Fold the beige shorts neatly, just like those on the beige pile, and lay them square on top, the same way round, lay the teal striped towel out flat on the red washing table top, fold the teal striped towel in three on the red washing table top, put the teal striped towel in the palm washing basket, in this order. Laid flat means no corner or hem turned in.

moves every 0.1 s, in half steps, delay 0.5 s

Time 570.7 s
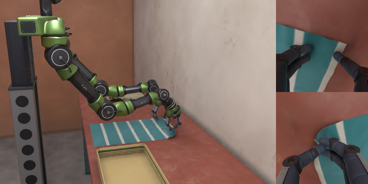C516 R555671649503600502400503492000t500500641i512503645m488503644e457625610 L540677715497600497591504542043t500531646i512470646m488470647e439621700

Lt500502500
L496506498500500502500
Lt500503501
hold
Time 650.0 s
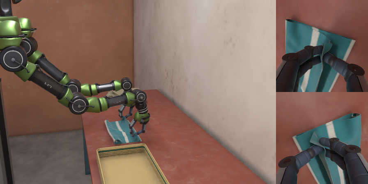C516 R496673634458591498410458492000t500493642i512503644m488503644e423612601 L476673699462591481583542537000t500506642i512496644m488494645e397616690

R500498498501500492500 L498500500503500494500t500485492
R502498500502500484500t500509496i500494497m500494497 L500500502506500485500t500491495i500506497m500509496
R502498500503502475500t500499501i500504501m500504501 L502498502509500477500t500502501i500497501m500499500
R504496500503502470500t500491503i500511502m500511502 L506496501511498473500t500509504i500490503m500492502
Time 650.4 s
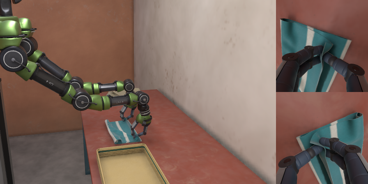C516 R498675635456590497411456492000t500493642i512503644m488503644e426608602 L478675699460590480582544537000t500506642i512496644m488494645e399613691

R508498499502500468500t500487504i500515503m500515503 L508496503513498470500t500514504i500486503m500487502
R510498503502500468500t500489503i500511502m500511502 L510498503515500470500t500511503i500489502m500491501
R512498503502500468500t500490501i500510501m500510501 L513498505515500470500t500510501i500490501m500490501
R514498502502500466500t500496500i500504500m500504500 L513498505515500470500t500503500i500497500m500497500
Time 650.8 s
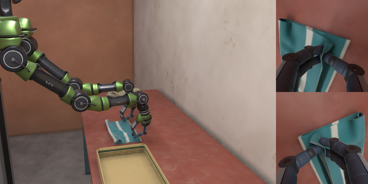C516 R498675635461592498408461491000t500493642i512503644m488504644e422613601 L478675699465592483584539538000t500506642i512496644m488494645e395617690

R514498500502500466500t500495500i500506500m500505500 L513498507513500468500t500505500i500495500m500494500
R514496500502500468500m500504500 L511498509513500470500m500497500
R514496498503502472500t500497500i500504500 L511498511513500472500t500504500i500496500m500496500
R514498496503502475500t500498500 L510498513511498477500i500497500m500497500
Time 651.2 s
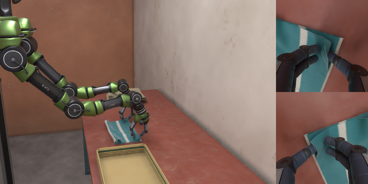C516 R500675635478597500403478491016t500483645i512516647m488516647e416620599 L480675700481598489589522540016t500517646i512484647m488484647e389623688

R513500494502500480500 L510498513508498481500
R513500494500500484500 L508498515507500487500
R511498495501500488500 L506498515505500491500
R511500493 L504500516503500494500
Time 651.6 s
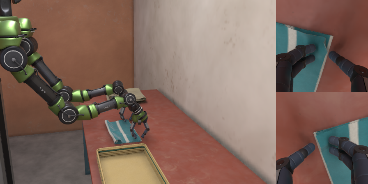C516 R504675635498600501400499492028t500477645i512522647m488522647e408626597 L483675702499600497591502541027t500523646i512479647m488479647e382628686

R507500493 L504500514
R507500495500500498500 L503500510
R504498496 L501498506
hold
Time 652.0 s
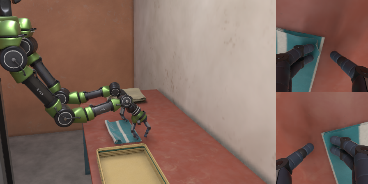C516 R507675635513599503401513492032t500475645i512524647m488524647e404629595 L486675705512599504590487542032t500525646i512476647m488476647e377631686

R498498498
hold
hold
hold
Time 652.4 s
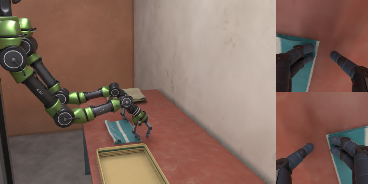C516 R509675634515599503401515492032t500475645i512524647m488524647e405629595 L487675707514599505590485542032t500525646i512476647m488476647e378631687

hold
hold
R496496498
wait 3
R498486500 L498486498
R498474500 L498474498
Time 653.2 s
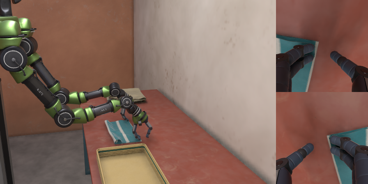C516 R509675633515599503401515492032t500475645i512524647m488524647e404629595 L487675707514599505590485542032t500525646i512476647m488476647e377631687

R498462500 L498462498
R498458498 L496458498
R490456497500500498500 L492458497502500498500
R481458496502500496500 L483460494502500496500
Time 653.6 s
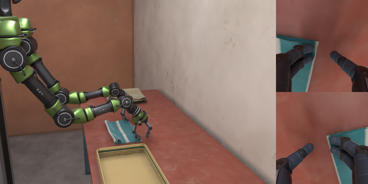C516 R509674633515599503401515492032t500475645i512524647m488524647e404629595 L487674707514599505590485542032t500525646i512476647m488476647e377631687

R465462492502500496500 L470462487502500496500
R454466489500500496500 L460464482502500496500
R444472488500500496500 L451470477502500496500
R442478488500500496500 L447476476502500496500
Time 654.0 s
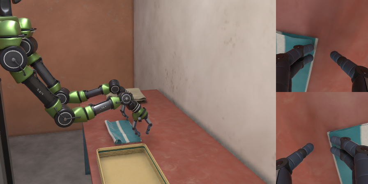C516 R509668633515599503402515492032t500475645i512524647m488524647e405629595 L487668707515599505590485542032t500525646i512476647m488476647e378631687

R444484488 L451484477502500498500
R452490489500500498500 L458490481
R469494491 L472496487
L487498493500500500500
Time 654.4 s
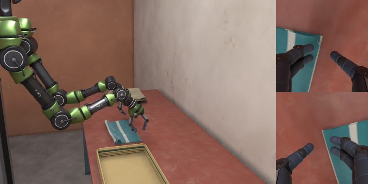C516 R501661632518598503402519492032t500475645i512524647m488524647e398633593 L481661704518598506589481541032t500525646i512476647m488476647e372634685

L496498498
R498500500
L498498500
hold
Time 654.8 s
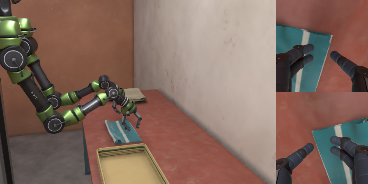C516 R493659630520598503402520492032t500475645i512524647m488524647e391636590 L473659701519598507589480541032t500525646i512476647m488476647e365637684

hold
hold
hold
hold
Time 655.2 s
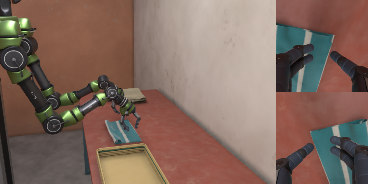C516 R493659630520598503402520492032t500475645i512524647m488524647e391636590 L473659701519598507589480541032t500525646i512476647m488476647e365637683

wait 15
R488500499500500502500t500496500i500504500m500504500 L487500495500500502500t500504500i500497500m500497500
R476504499500500504500t500490500i500510500m500510500 L477504489498500504500t500510500i500490500m500491500
R463508496499500508500i500509500 L464508484497500506500i500491500m500491500
R455510495499500510500 L458510481495500509500
R451514495500500514500 L453512479495500513500
R449516496500500514500 L453514479493500513500
R449518496498500516500 L451518477494500515500
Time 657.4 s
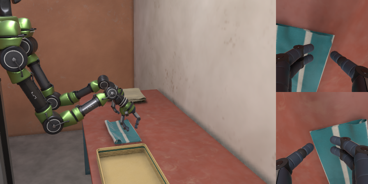C516 R492659630520598503402520492033t500474646i512525647m488524647e391636590 L472659701519598507589480541033t500526646i512476647m488476647e365637683

R449520496498500516500 L451522477492500515500
R451522495498500518500 L453522479492500517500
R453524495498500518500 L454524481492500517500
R455526495498500518500 L458526481494502517500
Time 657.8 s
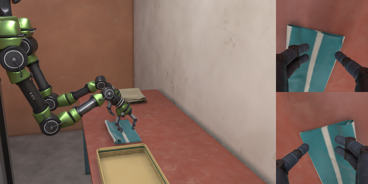C516 R485661629514599503401514492051t500466645i512533647m488533647e387638589 L465661697514599504590486542050t500534646i512467647m488467647e361639683

R459526497500500516500 L462526482494502515500
R463526496500498518500 L466526486494500515500
R470526497498498518500 L470526487492500517500
R475524497498500518500 L477524489492500517500
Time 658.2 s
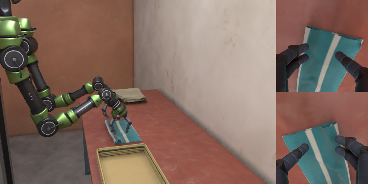C516 R476665628504600502400504492051t500465645i512533647m488533647e384639588 L457665693505600500591496542051t500535646i512467647m488467647e357640682

R480522498498500518500 L481524492492500517500
R488522497500500514500 L487522495493500513500
R494520499 L492522497495500509500
R496514498500500504500 L496514498498500504500
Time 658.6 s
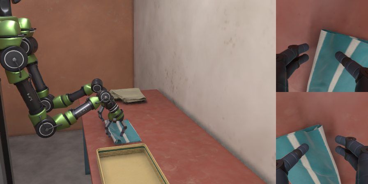C516 R468670628491600501401491492051t500465645i512533647m488533647e382640587 L449670690494600495591508542051t500535646i512467647m488467647e355641682

hold
hold
R498504500
hold
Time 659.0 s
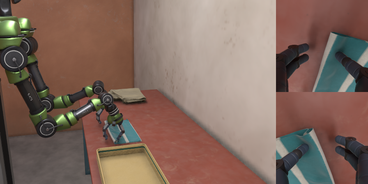C516 R464674627482598500402482492051t500465645i512533647m488533647e383639587 L446674688485598491590518541051t500535646i512467647m488467647e356640682

hold
hold
R492504497 L492504499
R485504496 L486504498
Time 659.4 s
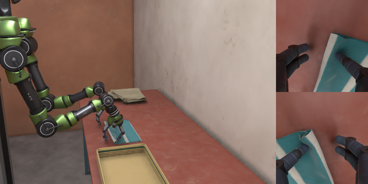C516 R464676627481598500402481492051t500465645i512533647m488533647e383639587 L446676688483598490589519541051t500535646i512467647m488467647e356640682

R477504493 L479504494t500500499
R471504491 L473504493
R465504492 L469502491
R463504490 L467502492
R461504490t500501501 L465502490t500499501
R458504489 L463502490
R456504489 L461502490
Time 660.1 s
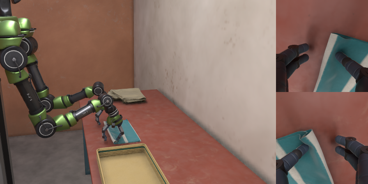C516 R462676627481598500402481491051t500465645i512533647m488533647e381640586 L444676688484598490589519541051t500535645i512467647m488467647e353641682

R456504489 L461502490
R456504489 L461502490
R456504489 L461502490
R458504489 L463502490
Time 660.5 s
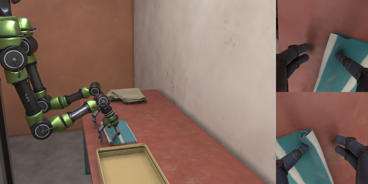C516 R456676625481598500402481491051t500465645i512533647m488533647e376642584 L438676686484598490589519541051t500535645i512467647m488467647e348642682

R461504490 L465502490
R463504490 L467502492
R467504492 L471502491t500500501
R471504491 L475502493
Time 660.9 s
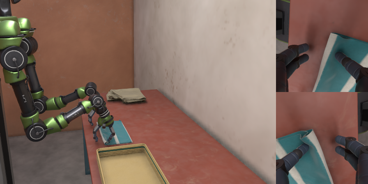C516 R449676623481598500402482491051t500466646i512533647m488533647e370643581 L432676685484598490589519541050t500534645i512467647m488467647e342643681

R475504493 L479502494
L485504496
L490504497
Rt500500499 L494504499
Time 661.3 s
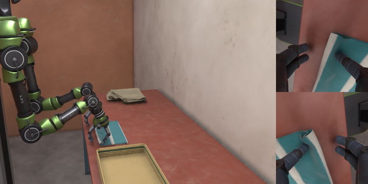C516 R444676622481598500402481491051t500466646i512533647m488533647e366643579 L427676683484598490589519541050t500534645i512467647m488467647e338643681

Lt500500499
hold
R496504498
R490502497 L490502497
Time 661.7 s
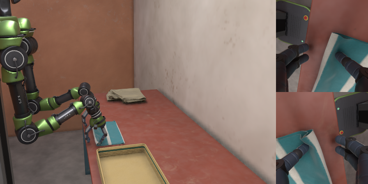C516 R440676621481598500402481491051t500466646i512533647m488533647e363644577 L423676682484598490589519541051t500535646i512467647m488467647e335644681

R481502494t500500501 L483502496
R475502493 L477502495
R473502493 L473502495
R471504493500500498500 L473504493502500498500t500500501
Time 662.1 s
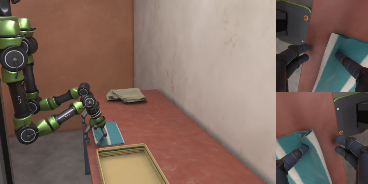C516 R440676621481598500402481491051t500466645i512533647m488533647e363644577 L423676682484598490589519541051t500535645i512467647m488467647e334644681

R471506493499500494500i500499500m500499500 L473504493503500494500i500501500
R473508493501500488500t500504499i500497499m500497499 L475506493507500487500t500496500i500503499m500503499
R479510494502500480500t500503500i500497500m500497500 L477510495508500481500t500497500i500503500m500503500
R481512496503502472500t500506499i500495499m500495499 L481512496511500475500t500495499i500504499m500504499
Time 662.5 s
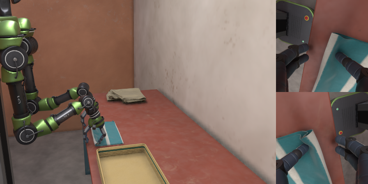C516 R438676620481598500402481491051t500465645i512533647m488533647e361644576 L421676682483598490589519541051t500535645i512467647m488467647e332644681

R485514496502502466500t500502500i500498500m500498500 L485512496515500468500t500490498i500508499m500508499
R485514496504502461500t500505500i500496500m500496500 L487514495516498466500t500498500i500501500m500501500
R487514495503500459500t500502501i500499501m500499501 L487514495518498462500t500494499i500505499m500504499
R485514496503500457500t500504500i500497500m500497500 L487514495518500462500t500502502i500498501m500498501
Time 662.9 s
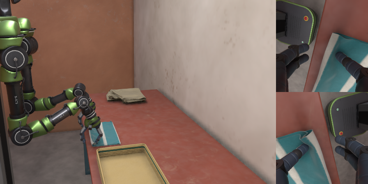C516 R433676619487599500401487491049t500466645i512532646m488532646e353644571 L417676681489599493590513541049t500534645i512468646m488468646e323643681

R486514498503500457500t500502500i500499500m500499500 L488512497518500462500i500499501
R486514498503500459500t500504499i500497499m500497499 L488512497516500464500t500498500i500501500m500501500
R488512497504500463500t500503500i500498500m500498500 L488512497516500466500t500497500i500502500m500503500
R488510497502500466500t500503500i500497500m500497500 L488510497515500468500t500494498i500504499m500504499
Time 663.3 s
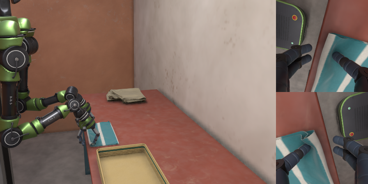C516 R431678619505600502400505492043t500469645i512529646m488529646e345642564 L415678680506600501591495542037t500528644i512473646m488473646e313642683

R488508497503500470500t500509498i500493499m500493499 L488508497513500470500t500497500i500502500m500502500
R490506497501500476500t500502500i500500501m500500501 L490506497509502477500t500496500i500503500m500502500
R490504497502500480500t500507499i500495499m500495499 L490504497508502481500t500491498i500507499m500507499
R489504495502500482500t500501501i500499501m500499501 L490502497508500483500t500496501i500503501m500504501
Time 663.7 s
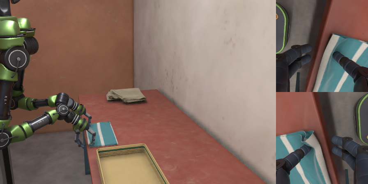C516 R430680618533594504406534493038t500471645i512526646m488526646e337638549 L414680680531594513585467540039t500529645i512473646m488472646e298637691

R492502497502500480500t500503499i500497499m500497499 L490502497508500481500t500494498i500504499m500504499
R492502497502500478500t500510497i500492498m500492498 L490504497508500481500t500500501i500501501m500501501
R490504497501500476500t500504500i500496500m500496500 L490504499510500479500t500496499i500503499m500502499
R490504497503500475500i500498501m500498501 L492502499511500477500t500490497i500507498m500507498
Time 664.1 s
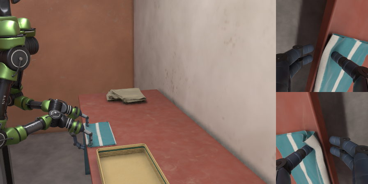C516 R428681618548587505413548494030t500475644i512522646m488522646e337636544 L412681680545587519579451537034t500526645i512476646m488475646e295635697

R490504497503500473500t500500502i500500501m500500501 L492502499511500475500t500496501i500503501m500504501
R492502497503500472500t500503501i500499501m500499501 L490504497511500475500t500498501i500502501m500502501
R492502497501500474500 L490504497511500477500t500499501i500500501m500499501
R496502498502500482500t500505498i500496499m500496499 L494502499508498483500t500490497i500508498m500507498
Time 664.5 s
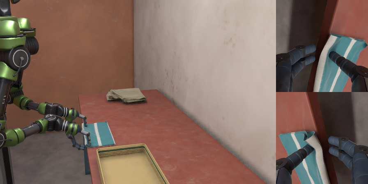C516 R427681617559581506419559495025t500478644i512520646m488520646e338635539 L411682680554581523573441535024t500522644i512480646m488480646e293633702

Rt500502500i500499500m500499500 Lt500497499i500502499m500502499
Rt500502500 Lt500493498i500505499m500505499
Lt500503501i500496501m500497501
Ri500501500m500501500
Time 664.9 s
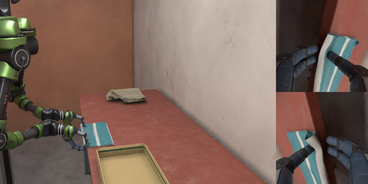C516 R426682617571570507430571496021t500479645i512517646m488517646e342634535 L409682679566570528563428530017t500518645i512484646m488484646e295632708

L500502500t500504502
Lm500498501
hold
Rt500502500
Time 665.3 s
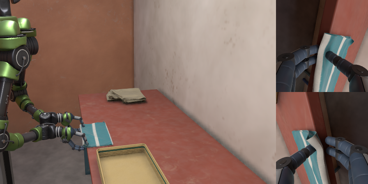C516 R425682616577564507436577496016t500482645i512515646m488515647e344634534 L409682679571563531557423528010t500515644i512488645m488487645e297633710

Rt500501500 Lt500499500
R498500498500500496500t500504498i500497499m500497499 L498500500502500496500t500494498i500502499m500503499
R496500498499500492500t500504500i500497500m500497500 L496498498503502494500t500495499i500503500m500503500
R496498498501500490500t500505498i500497499m500497499 L496498498505502491500t500494498i500502499m500503499
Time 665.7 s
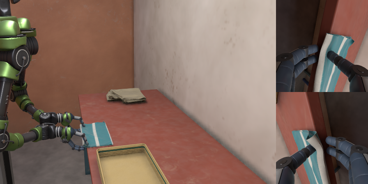C516 R425682617577564507436577496017t500482646i512516646m488516646e344634534 L409682679570564531557423528017t500519646i512484646m488484646e297633710

R496498498501500490500t500511496i500493498m500493498 L496498498505500491500t500490496i500507498m500507498
R496498498501500490500t500503500i500499501m500499501 L496498500503500490500t500496500i500503500m500504500
R496498498501500490500t500507498i500495499m500495499 L496498500503500490500i500502501
R498498498501500490500t500513494i500490496m500490496 L496498500503500492500t500499502i500501502m500502501
Rt500521489i500483492m500483492 Lt500497501i500503501m500504501
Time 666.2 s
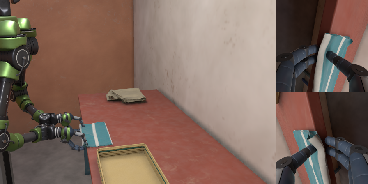C516 R425681616579561507439579496012t500484645i512514646m488514646e345634534 L408681679573561532555421526011t500515645i512486646m488486646e298633711

R500496500498500502500 L500496500498498504500t500496500i500504500
R500494500499500512500t500516492i500486494m500487494 L502494500497500510500t500495500i500506500m500505500
R500494500499500512500 L502496502495500511500t500494499i500506499m500507499
R500496500499500510500 L500498502497500508500t500499499i500507499m500507499
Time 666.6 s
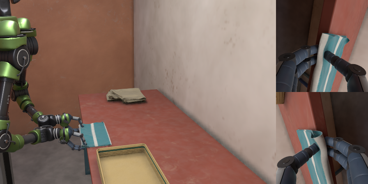C516 R424681616582556508444583497004t500489644i512511646m488511646e347634534 L408681679576556533551417525005t500511645i512489646m488489646e299633712

Li500508499m500508499
R502500500500500502500
Lt500495498i500504498m500505498
R500500498 Lt500485494i500510495m500511495
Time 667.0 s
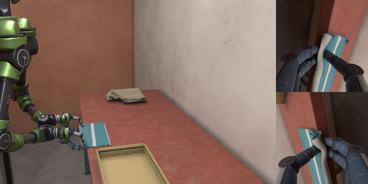C516 R424680616580559508441581497000t500493642i512509645m488508644e346634533 L408680679574559533553419526001t500510647i512491648m488492648e298632712

Lt500476488i500516491m500517490
Lt500473485i500519489m500520488
Lm500520489
Li500519490
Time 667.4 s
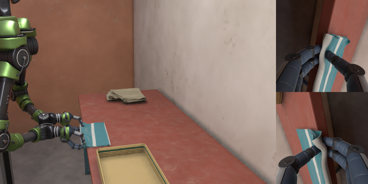C516 R424680616579561508439579496000t500493642i512509645m488508644e346633533 L408680679573561532555420526000t500511646i512494647m488495648e298632711

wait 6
R502492500500500502500 L502492502498500502500
R506482501 L504482502
R508472501498500504500 L508472503498500504500
R510466503498500504500 L510466503498500504500
R512460501499500506500 L510460503496500504500
R512458503501500506500 L511456505496500504500
R512456503501500506500 L513456505497500506500
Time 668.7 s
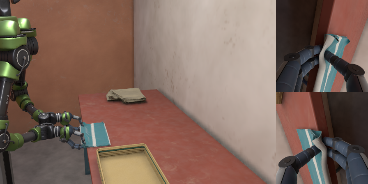C516 R424679616579561508439579496000t500493642i512509645m488508644e345633533 L408680679572561532555421527000t500510645i512494647m488496647e297632711

R510460503501500506500 L513460505
R510464501 L510466503498500504500
R508472501500500504500 L508472503498500504500
R506482501 L504480502t500475487
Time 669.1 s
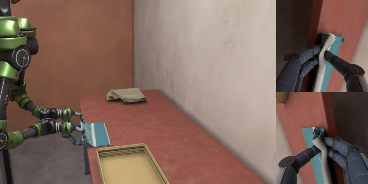C516 R426673616577564507436577496000t500493642i512509645m488508644e343633533 L410674680571564531557423528000t500510645i512494647m488496647e295632710

hold
hold
R500498498
hold
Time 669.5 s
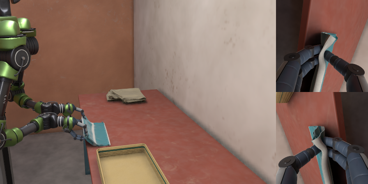C516 R428667617574566507434575496000t500493642i512509645m488508644e341633534 L412667680568567530560425529000t500510645i512494647m488496647e293632708

R500498498 L500498500
R506488501500500502500 L504488502
R512476503498500504500 L513476505498500502500
R519464504499500506500 L519464506496500504500
R523456505499500506500 L523456507497500506500
R529450505501500508500 L527450507497500508500
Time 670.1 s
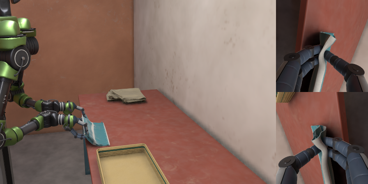C516 R429665617574567507433574496000t500493642i512509645m488508644e340633534 L412665680568567530561426529000t500510645i512494647m488496647e293632707

R533444508501500508500 L533446508497500508500
R537440508499500510500 L537440510495500509500
R541438509499500510500 L542436513495500509500
R546436511499500510500 L546434515495500511500
